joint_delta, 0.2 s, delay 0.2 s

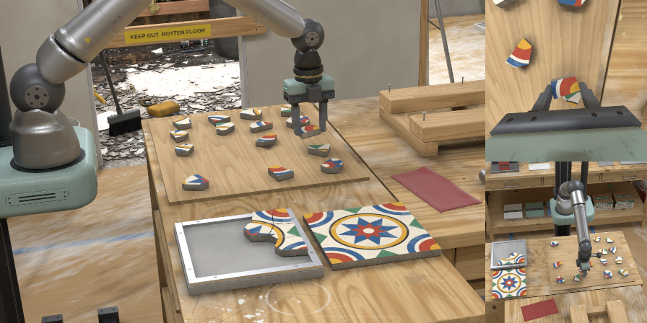R joints -1 45 2 82 -2 53 -92, 647 21 61, 0 0 -100, 100 8 0, 53. Torso joints 536. Base. Camera 200 -1729 723, 15 91 -38, 98 -18 -5

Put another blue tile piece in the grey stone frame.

R598463482567517474425490 B500500500
